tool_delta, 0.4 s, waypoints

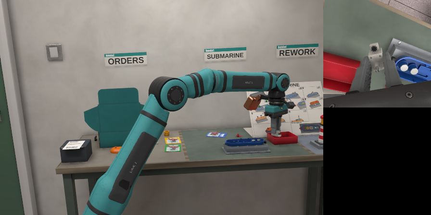R 506 415 1347, 0 100 0, -81 0 -58, 21. Base. Camera 1310, -1 20 98, 100 5 0

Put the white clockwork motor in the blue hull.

R471541480500500577479 B500500500
